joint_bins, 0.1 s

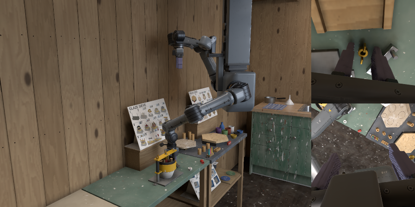R joints 157 -1 -141 69 80 104 -64, 392 5 693, 0 0 -100, 0 -100 0, 94. L joints 72 20 -108 81 -64 -12 -83, 460 106 15, 0 0 -100, -80 -59 1, 34. Torso joints 755. Base. Camera 632 1813 774, -4 -98 -18, -100 4 -2

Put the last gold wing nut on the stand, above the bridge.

128 128 128 128 128 128 128 255 128 128 128 128 128 128 128 0 128 128 128 128
